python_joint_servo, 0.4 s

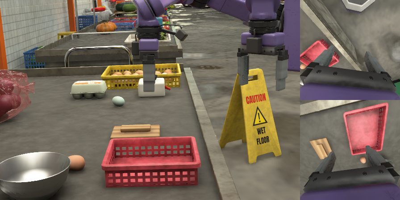R joints 117 31 53 63 -31 -98 98, 633 -274 919, 3 -2 -100, 71 70 0, 94. L joints 143 -8 36 83 3 -74 62, 501 -9 930, 0 0 -100, 0 100 0, 94. Torso joints 639. Camera 1403 554 1155, -66 -71 -24, -72 69 -4
right.servo_j([2.042, 0.540, 0.930, 1.103, -0.546, -1.705, 1.708])
right.gripper.move(0.094)
left.servo_j([2.487, -0.132, 0.626, 1.448, 0.052, -1.296, 1.089])
left.gripper.move(0.094)
torso.move(0.639)

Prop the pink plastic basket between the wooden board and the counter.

right.servo_j([2.040, 0.539, 0.929, 1.102, -0.547, -1.702, 1.705])
left.servo_j([2.485, -0.133, 0.626, 1.446, 0.051, -1.295, 1.089])
torso.move(0.595)
